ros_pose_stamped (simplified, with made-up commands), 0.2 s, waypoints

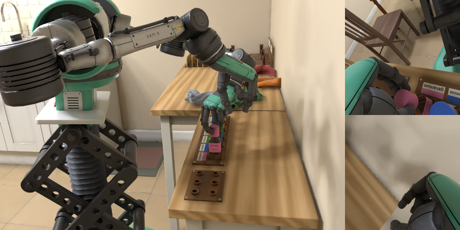R 404 -330 253, 0 1 -100, 100 0 0, 11, tips 15 29 124, 15 65 126, 6 44 74, -10 40 66, -21 39 60. L 395 -102 108, -1 1 -100, 88 47 0, 21, tips 16 -28 124, 23 -63 126, 5 -63 124, -10 -43 56, -22 -42 51. Camera 199 -1050 524, 7 93 -35, 99 -10 -7
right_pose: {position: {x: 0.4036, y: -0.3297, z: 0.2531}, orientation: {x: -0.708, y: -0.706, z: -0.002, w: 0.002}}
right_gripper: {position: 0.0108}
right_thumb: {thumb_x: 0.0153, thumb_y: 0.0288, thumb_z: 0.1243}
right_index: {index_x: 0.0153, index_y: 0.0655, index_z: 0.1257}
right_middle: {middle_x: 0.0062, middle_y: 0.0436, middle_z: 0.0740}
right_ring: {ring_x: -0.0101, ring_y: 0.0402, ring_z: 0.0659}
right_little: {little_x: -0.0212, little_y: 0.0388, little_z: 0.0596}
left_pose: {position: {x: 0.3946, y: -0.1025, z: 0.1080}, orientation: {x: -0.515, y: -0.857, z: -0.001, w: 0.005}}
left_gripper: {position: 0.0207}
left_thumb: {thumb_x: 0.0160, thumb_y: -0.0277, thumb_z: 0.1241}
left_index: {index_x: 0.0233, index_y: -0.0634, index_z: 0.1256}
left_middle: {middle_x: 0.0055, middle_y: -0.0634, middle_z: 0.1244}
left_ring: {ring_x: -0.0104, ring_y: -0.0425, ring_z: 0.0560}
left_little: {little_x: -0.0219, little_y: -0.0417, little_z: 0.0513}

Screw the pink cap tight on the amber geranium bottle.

right_pose: {position: {x: 0.4036, y: -0.3293, z: 0.2529}, orientation: {x: -0.705, y: -0.710, z: -0.003, w: 0.003}}
right_gripper: {position: 0.0101}
right_thumb: {thumb_x: 0.0152, thumb_y: 0.0289, thumb_z: 0.1243}
right_index: {index_x: 0.0147, index_y: 0.0652, index_z: 0.1249}
right_middle: {middle_x: 0.0061, middle_y: 0.0437, middle_z: 0.0741}
right_ring: {ring_x: -0.0101, ring_y: 0.0402, ring_z: 0.0661}
right_little: {little_x: -0.0216, little_y: 0.0389, little_z: 0.0586}
left_pose: {position: {x: 0.3947, y: -0.1023, z: 0.1055}, orientation: {x: -0.576, y: -0.817, z: -0.001, w: 0.004}}
left_gripper: {position: 0.0063}
left_thumb: {thumb_x: 0.0120, thumb_y: -0.0467, thumb_z: 0.1181}
left_index: {index_x: 0.0219, index_y: -0.0527, index_z: 0.1225}
left_middle: {middle_x: 0.0060, middle_y: -0.0570, middle_z: 0.1221}
left_ring: {ring_x: -0.0102, ring_y: -0.0424, ring_z: 0.0560}
left_little: {little_x: -0.0214, little_y: -0.0417, little_z: 0.0513}
